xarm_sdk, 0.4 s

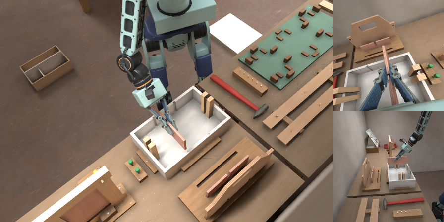R 544 -173 171, 62 26 -74, 37 -93 -1, 9. Base. Camera 1050 -236 1092, -53 6 -84, 27 96 -10
arm.set_servo_cartesian([543.8, -173.3, 171.5, -178.9, -42.2, 21.0])
arm.set_gripper_position(52)
base.move(0.0, 0.0, 0.0)

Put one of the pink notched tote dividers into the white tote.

arm.set_servo_cartesian([540.2, -175.2, 154.1, -179.1, -43.0, 23.2])
arm.set_gripper_position(2)
base.move(0.0, -0.1, 0.0)
